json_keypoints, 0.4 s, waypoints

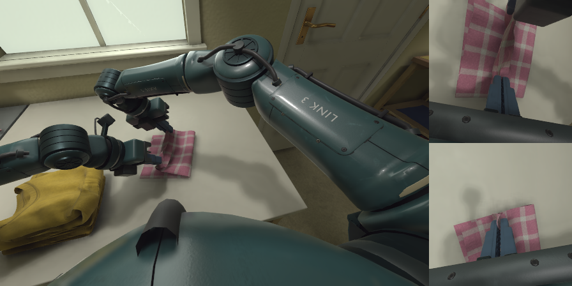R 531 37 846, 17 -41 -90, -22 -90 37, 3. L 407 77 849, 33 -50 -80, -27 -86 42, 1. Base. Head -14 48. Camera 105 -19 1228, 64 -16 -75, -24 -97 0
{"right": {"points": [509.6, 86.1, 953.8, 533.1, 47.6, 842.0, 527.9, 26.6, 850.6]}, "left": {"points": [368.0, 136.8, 945.4, 404.4, 67.8, 853.6, 410.3, 86.4, 844.5]}, "base": [0.0, 0.0, 0.000], "head": [-0.241, 0.846]}

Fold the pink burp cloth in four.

{"right": {"points": [512.3, 109.2, 929.9, 536.6, 64.6, 820.6, 531.8, 45.9, 829.2]}, "left": {"points": [374.4, 164.9, 922.3, 408.7, 90.5, 834.0, 414.3, 107.1, 824.4]}}
